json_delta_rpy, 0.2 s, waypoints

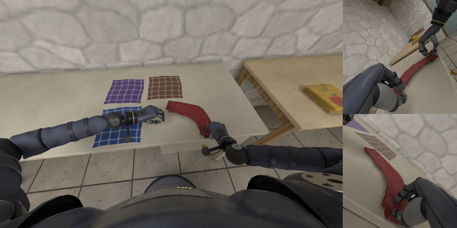R 382 -230 827, 34 1 -94, 94 3 34, 15, tips 15 32 124, 21 61 125, 4 62 125, -12 60 121, -28 62 110. L 446 23 878, 17 -50 -85, -29 80 -53, 8, tips 15 -35 124, 21 -58 125, 4 -58 125, -12 -59 122, -28 -61 109. Base. Head -5 55. Camera 122 -6 1394, 57 -5 -82, -9 -100 0

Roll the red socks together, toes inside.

{"right": {"position": {"x": 1.3, "y": -0.1, "z": 1.9}, "rotation": {"roll": 0.4, "pitch": -1.3, "yaw": 0.0}, "grip": 0.25, "thumb": {"thumb_x": 0.0, "thumb_y": -5.3, "thumb_z": 0.0}, "index": {"index_x": 0.0, "index_y": 5.5, "index_z": 0.0}, "middle": {"middle_x": 0.0, "middle_y": 5.3, "middle_z": 0.0}, "ring": {"ring_x": 0.0, "ring_y": 7.1, "ring_z": 0.0}, "little": {"little_x": 0.0, "little_y": 7.8, "little_z": 0.0}}, "left": {"position": {"x": 0.1, "y": -0.2, "z": 0.0}, "thumb": {"thumb_x": -0.1, "thumb_y": 0.0, "thumb_z": 0.0}, "middle": {"middle_x": -0.1, "middle_y": -0.1, "middle_z": 0.2}, "little": {"little_x": 0.1, "little_y": 0.0, "little_z": 0.0}}}
